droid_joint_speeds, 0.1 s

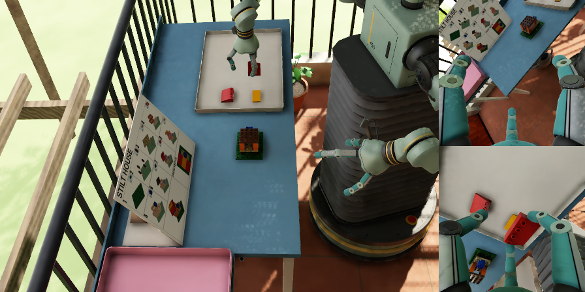R joints 82 54 -85 107 -130 111 34, 469 -287 120, -1 0 -100, -96 29 1, 75, tips 0 -54 147, 37 17 149, -37 18 148. L joints -10 67 42 128 -108 95 -132, 386 366 279, 57 -51 -64, -68 -73 -2, 142, tips 0 82 147, 71 -41 147, -71 -41 147. Torso joints 303. Base. Camera 805 1111 1332, -9 -65 -76, -97 23 -9

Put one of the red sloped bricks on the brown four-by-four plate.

[0.03, -0.60, 0.01, -0.22, -0.07, 0.09, 0.32, 0.58, 0.000, 0.000, 0.000, 0.000, 0.000, 0.000, 0.000, 0.000, 0.000, 0.00, 0.00, 0.01, 0.00, 0.00, 0.00, 0.00, 0.00, 0.000, 0.000, 0.000, 0.000, 0.000, 0.000, 0.000, 0.000, 0.000, 0.000, 0.000, 0.000, 0.00]
